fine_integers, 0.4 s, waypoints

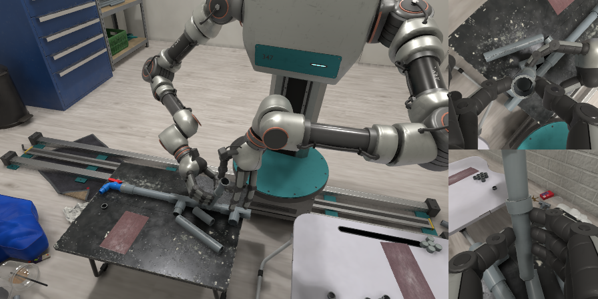R 470 -127 441, 43 82 -38, 88 -47 0, 14, tips 0 -17 145, 23 14 147, 0 15 147, -23 15 146. L 492 -77 541, 17 -42 -89, -63 -74 23, 22, tips 0 21 145, 23 -80 144, 0 -19 146, -23 -81 143. Base. Camera 979 109 1058, -73 -29 -62, -38 92 2
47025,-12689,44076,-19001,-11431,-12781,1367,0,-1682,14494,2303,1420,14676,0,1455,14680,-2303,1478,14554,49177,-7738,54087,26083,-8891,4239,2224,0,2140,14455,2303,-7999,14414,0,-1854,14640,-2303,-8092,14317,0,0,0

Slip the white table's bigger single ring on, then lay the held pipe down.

47019,-12676,44093,-19020,-11445,-12769,6,0,630,13390,2303,29,14109,0,-111,14009,-2303,175,14039,49146,-7877,53317,24962,-8285,3333,711,0,1340,14255,2303,-7763,14525,0,-654,14240,-2303,-7892,14417,0,3,0
